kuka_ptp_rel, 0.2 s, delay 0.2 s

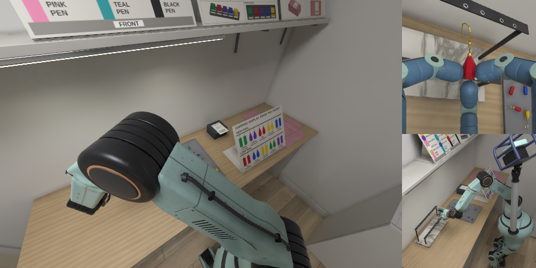R joints -45 37 100 86 -51 43, 551 311 192, 81 -22 -54, -25 -97 2, 13, tips 0 -15 132, 13 8 132, -11 6 131. Torso joints 284. Base. Camera 42 167 739, 61 -38 -70, -53 -85 0

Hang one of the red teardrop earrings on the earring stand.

PTP_REL {A1 0.31, A2 2.11, A3 -4.19, A4 1.13, A5 -0.11, A6 1.01}
GRIP(9.6)
